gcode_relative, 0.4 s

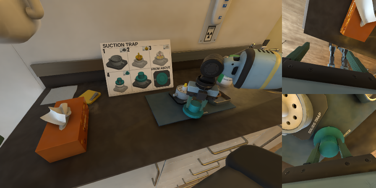R 435 -418 941, 0 0 -100, -70 -71 0, 48. L 418 253 1102, 0 0 -100, 0 -100 0, 110. Base. Camera 199 -34 1308, 72 -31 -62, -40 -92 0

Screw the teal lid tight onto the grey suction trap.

T1 G91 G1 X0.0 Y0.1 Z22.9 A0.0 B0.0 C0.0 S35.8
